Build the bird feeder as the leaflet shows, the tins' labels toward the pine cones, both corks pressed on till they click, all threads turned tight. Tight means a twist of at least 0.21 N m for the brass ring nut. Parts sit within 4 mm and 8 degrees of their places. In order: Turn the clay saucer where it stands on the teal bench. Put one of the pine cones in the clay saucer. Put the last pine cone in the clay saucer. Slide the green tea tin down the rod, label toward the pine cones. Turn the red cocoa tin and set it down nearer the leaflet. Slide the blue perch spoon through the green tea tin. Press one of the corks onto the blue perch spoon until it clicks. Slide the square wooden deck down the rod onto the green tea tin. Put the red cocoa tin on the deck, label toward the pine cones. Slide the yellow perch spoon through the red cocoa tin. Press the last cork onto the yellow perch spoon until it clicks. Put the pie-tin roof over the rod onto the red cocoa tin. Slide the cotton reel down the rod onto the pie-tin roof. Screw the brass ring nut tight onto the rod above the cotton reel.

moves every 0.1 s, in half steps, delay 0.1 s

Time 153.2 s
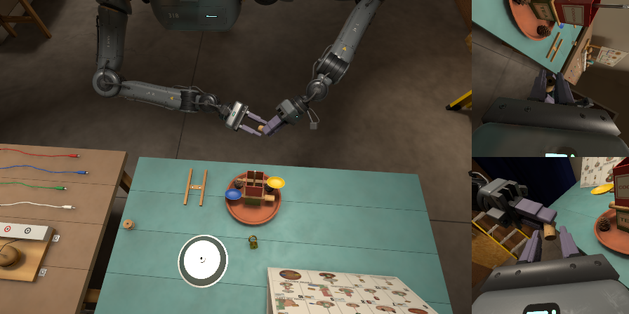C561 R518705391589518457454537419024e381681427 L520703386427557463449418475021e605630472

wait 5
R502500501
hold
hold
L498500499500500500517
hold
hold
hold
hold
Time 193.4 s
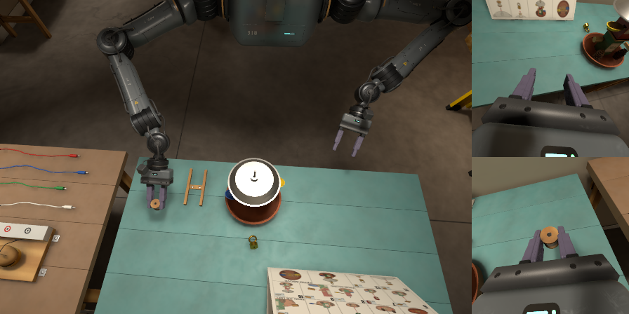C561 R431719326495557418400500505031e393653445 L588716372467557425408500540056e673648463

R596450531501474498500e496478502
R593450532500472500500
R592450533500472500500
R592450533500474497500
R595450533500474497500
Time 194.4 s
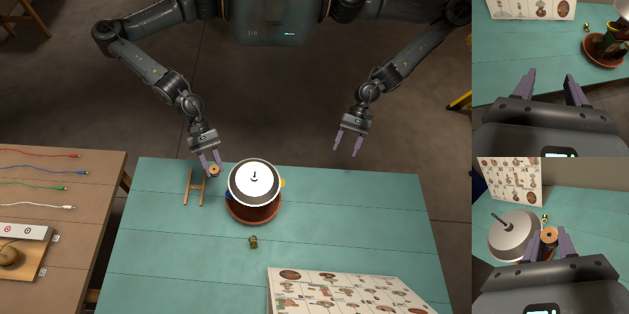C561 R483691345536555425410501457031e396643439 L589715372467557425408500540056e673648463

R586454531497476498500
R568462525498480499500
R549472518498486499500
R523488509
R508496503500498500500
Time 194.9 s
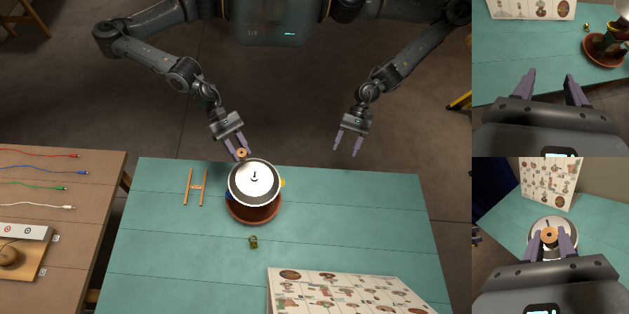C561 R501681351550553431419500441031e400641434 L589715372467557425408500540056e673648463

hold
hold
R509500484
R519500467
R529500457
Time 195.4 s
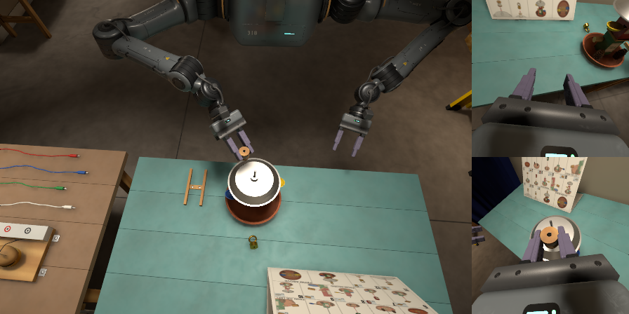C561 R503681349550553431419500441031e402641431 L588716372467558425408500540056e673648463

R532500454e536492462
R526502462
R519500471
R509500484
R502502497
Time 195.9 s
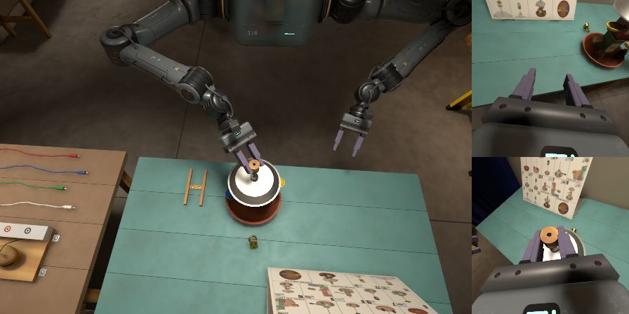C561 R510681339550553431419500441031e409640424 L589715372467557425408500540056e673648463

R499510502
R499518502
R500520500
R500518500
R500512500
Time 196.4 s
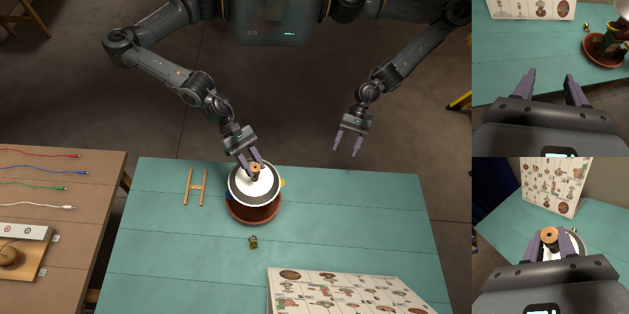C561 R510685339550553431419500441031e409642424 L589716372467558425408500540056e673648463

hold
hold
hold
R500518500
R500538500
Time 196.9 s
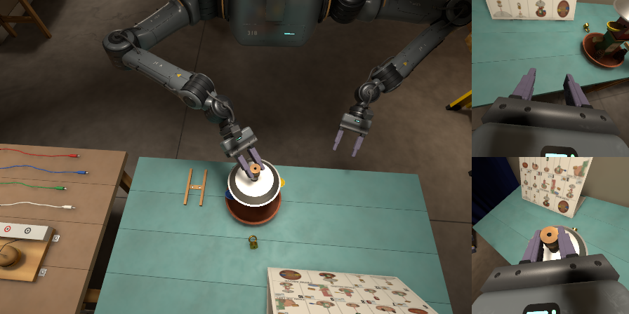C561 R510687339550553431419500441031e409643424 L589715372467557425408500540056e673648463

R500542500
R500530500
R500516500
hold
hold
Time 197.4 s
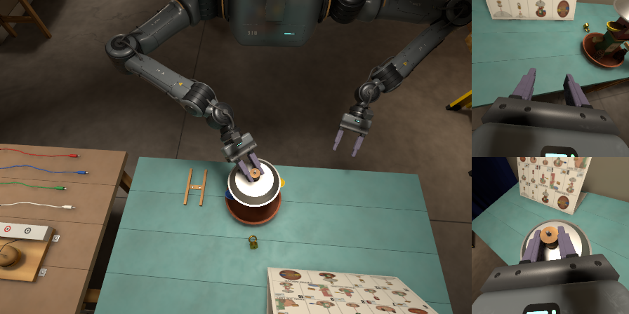C561 R510693339550553431419500441031e409647424 L589715372467557425408500540056e673648463

hold
R499504502502500501519
hold
hold
hold
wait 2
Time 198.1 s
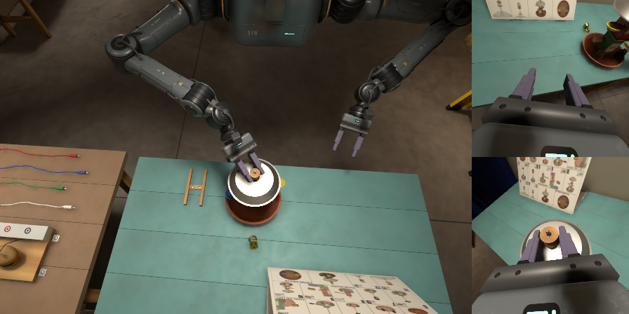C561 R509694339550553432419500441049e409647424 L589716372467558425408500540056e673648463

hold
hold
R494492508 L502488497
R483482523 L506464489500496500500
R470478537 L509438482500492500500
R455482551 L512420474500488500500
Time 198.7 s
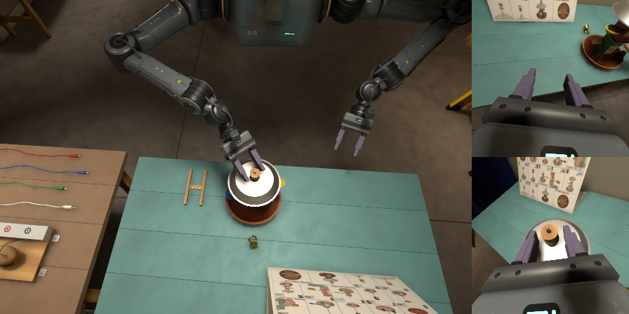C561 R507691342550553431419500441050e405645428 L589710371468557425408500538056e673647464

R442492559 L514408471500486500500
R433504560502500501500 L514404471500486500500
R429512562e445494581 L516402472500486500500
R428516564502498501500e448500591 L515402469501486498500
R428514564502498501500e452502596 L515404469501486498500
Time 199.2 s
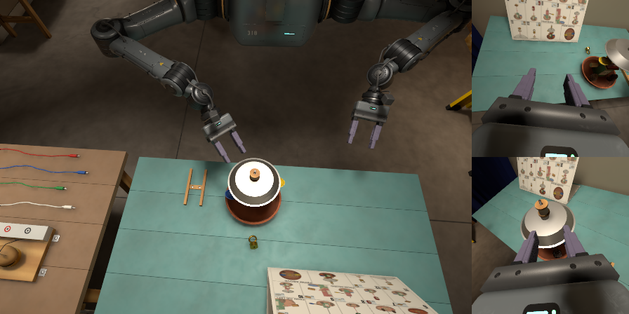C561 R488692361549554432419500441050e390645449 L594682362479557421403500525056e672642457

R427514563502500501500 L514408471500486500500e484468451
R427516563503500502500 L512422477500488500500e485466459
R427516565 L509440482500492500500
R429516562 L506464489501494498500
R433514560502500501500 L501484496
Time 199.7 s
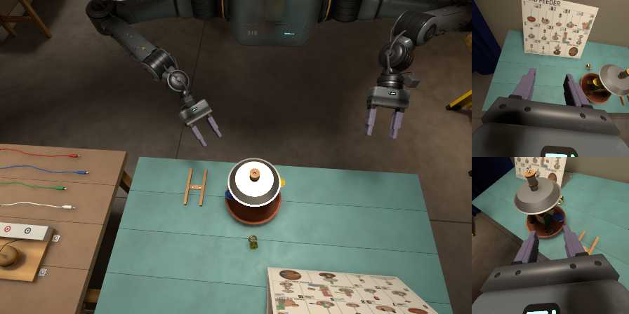C561 R470695377549556433419500441050e382645479 L596664356486557419401500517056e669636448

R443512550
R457508538
R473506523
R488502509
hold
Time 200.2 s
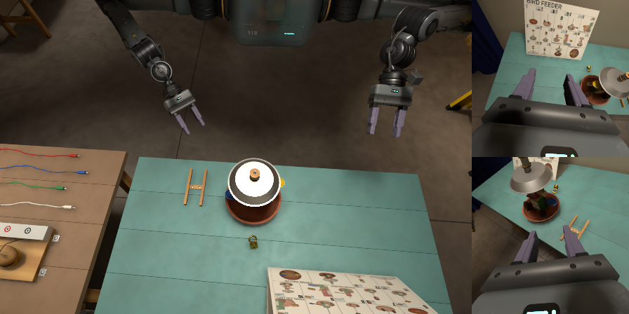C561 R458698387548557433419500441050e382644495 L596663356487558419401500516056e668635447

hold
hold
B500500497
B500500489
B500500477
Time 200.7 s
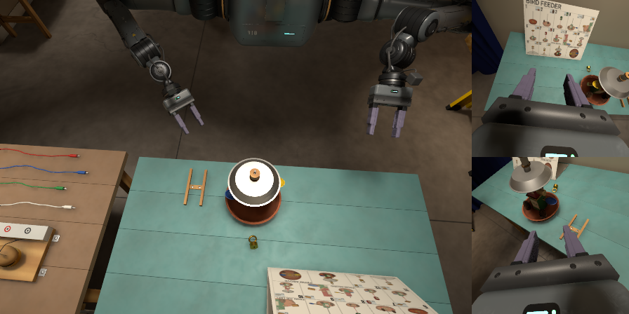C561 R457698388548557433418500442050e382644497 L595663355486558419402500517056e668635445

B500500465
B500500454
B500500444
B500500436
B499500430
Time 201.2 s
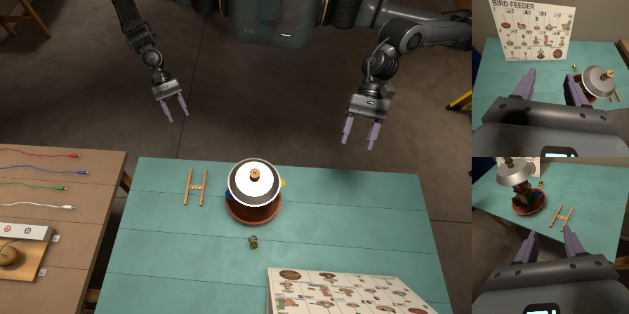C561 R439698403534557425409500458050e386644524 L568663345471558423406500535056e657635420

B499500427
B500501424
B500501424
B500500426
B500500431
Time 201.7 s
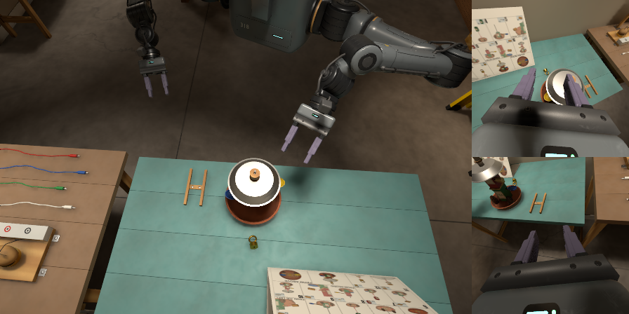C561 R417698433512557418401500486050e401644563 L525663340451558435420500560056e632635387

B500500436
B500500444
B500500453
B499500464
B499500476
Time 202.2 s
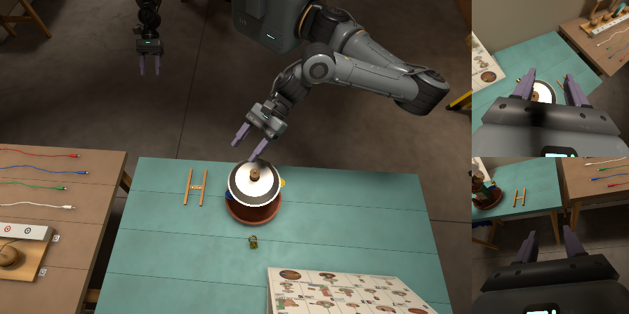C561 R408698456495557418400500506050e417644588 L495663344439558446434500575056e609635369

R501500498501500498500 B500500488
hold
hold
hold
hold
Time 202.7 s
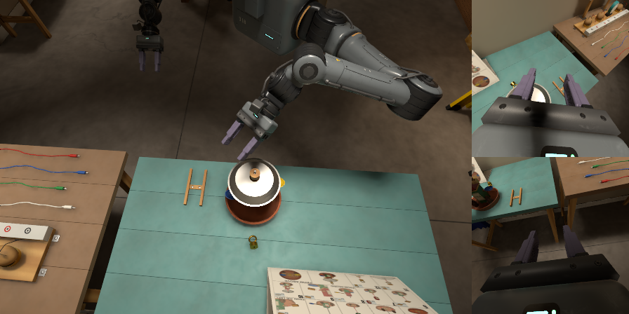C561 R407698459494557418400500508050e419644589 L492663345438558447435500576056e606635367

hold
hold
L505514486508496499500
L509530472517492497497
L512546459524488495500
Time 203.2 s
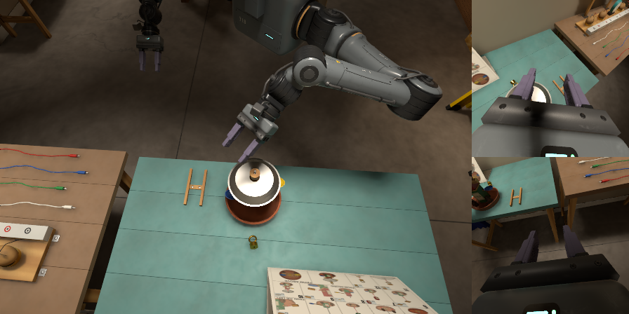C561 R407698459494557418400500508050e419644589 L493667341441563450432495573056e606636368

L514554451529484494500
L515560449531480495500
L516560447529480494497
L516562447529480491500
L517562450529478491500
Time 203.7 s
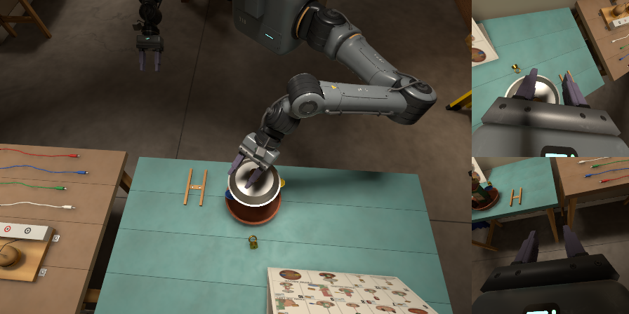C561 R407698459494557418400500508050e419644590 L497682328452578459421482558050e602638365

L514562453529478491500
L516566455527478490500
L515568456526476489500
L515568459526476489500e456500485
L514568461524476488500
